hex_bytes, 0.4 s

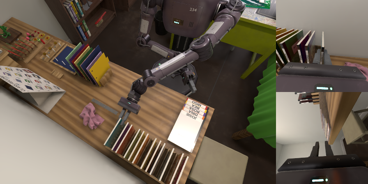R 293 914 439, 26 0 -96, 0 100 0, 20. L -149 769 200, -48 21 -85, -87 0 50, 10. Base. Camera 950, -7 90 43, 100 8 0

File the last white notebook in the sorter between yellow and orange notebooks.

800800800800800800D297D173A6017D779F7D6C75800800800
